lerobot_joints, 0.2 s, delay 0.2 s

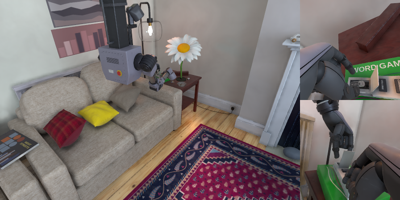R joints 30 -12 70 52 -56 -37, 655 34 546, 14 67 -73, 75 41 52, 0, tips 21 44 80, 20 43 123, 5 44 75, -11 40 66, -27 38 60. L joints 47 -12 58 -6 -70 14, 717 131 573, -4 -18 -98, -100 -6 5, 15, tips 15 -26 125, 22 -67 125, 5 -44 74, -11 -40 66, -27 -37 59. Torso joints 263. Base. Camera -938 -936 1315, 70 51 -50, 56 -82 -5
{"right_j1.pos": 30.3, "right_j2.pos": -12.3, "right_j3.pos": 70.2, "right_j4.pos": 52.0, "right_j5.pos": -56.0, "right_j6.pos": -37.5, "right_grip.pos": 0, "right_thumb_x.pos": 21.0, "right_thumb_y.pos": 44.3, "right_thumb_z.pos": 80.4, "right_index_x.pos": 20.1, "right_index_y.pos": 43.4, "right_index_z.pos": 122.8, "right_middle_x.pos": 5.0, "right_middle_y.pos": 43.7, "right_middle_z.pos": 74.7, "right_ring_x.pos": -11.3, "right_ring_y.pos": 39.6, "right_ring_z.pos": 66.3, "right_little_x.pos": -27.0, "right_little_y.pos": 37.6, "right_little_z.pos": 59.6, "left_j1.pos": 46.7, "left_j2.pos": -12.0, "left_j3.pos": 58.0, "left_j4.pos": -6.0, "left_j5.pos": -70.1, "left_j6.pos": 13.5, "left_grip.pos": 15, "left_thumb_x.pos": 14.7, "left_thumb_y.pos": -25.5, "left_thumb_z.pos": 124.6, "left_index_x.pos": 22.2, "left_index_y.pos": -66.9, "left_index_z.pos": 125.4, "left_middle_x.pos": 5.0, "left_middle_y.pos": -43.8, "left_middle_z.pos": 74.3, "left_ring_x.pos": -11.3, "left_ring_y.pos": -40.4, "left_ring_z.pos": 65.7, "left_little_x.pos": -27.0, "left_little_y.pos": -37.4, "left_little_z.pos": 59.4, "t1.pos": 263.1, "forward.pos": 0.0, "left.pos": 0.0, "turn_left.pos": 0.0}

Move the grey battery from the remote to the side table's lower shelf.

{"right_j1.pos": 29.7, "right_j2.pos": -12.4, "right_j3.pos": 69.3, "right_j4.pos": 51.6, "right_j5.pos": -55.6, "right_j6.pos": -38.4, "right_grip.pos": 0, "right_thumb_x.pos": 21.0, "right_thumb_y.pos": 43.7, "right_thumb_z.pos": 80.3, "right_index_x.pos": 19.1, "right_index_y.pos": 33.4, "right_index_z.pos": 117.9, "right_middle_x.pos": 5.0, "right_middle_y.pos": 43.2, "right_middle_z.pos": 75.4, "right_ring_x.pos": -11.5, "right_ring_y.pos": 39.3, "right_ring_z.pos": 67.0, "right_little_x.pos": -26.9, "right_little_y.pos": 37.8, "right_little_z.pos": 59.8, "left_j1.pos": 44.5, "left_j2.pos": -12.4, "left_j3.pos": 61.3, "left_j4.pos": -2.1, "left_j5.pos": -68.7, "left_j6.pos": -4.2, "left_grip.pos": 14, "left_thumb_x.pos": 14.7, "left_thumb_y.pos": -26.5, "left_thumb_z.pos": 124.6, "left_index_x.pos": 22.2, "left_index_y.pos": -65.9, "left_index_z.pos": 125.4, "left_middle_x.pos": 5.0, "left_middle_y.pos": -43.1, "left_middle_z.pos": 74.1, "left_ring_x.pos": -11.4, "left_ring_y.pos": -40.4, "left_ring_z.pos": 65.8, "left_little_x.pos": -27.1, "left_little_y.pos": -36.7, "left_little_z.pos": 59.5, "t1.pos": 262.2, "forward.pos": -0.2, "left.pos": 0.0, "turn_left.pos": 0.0}
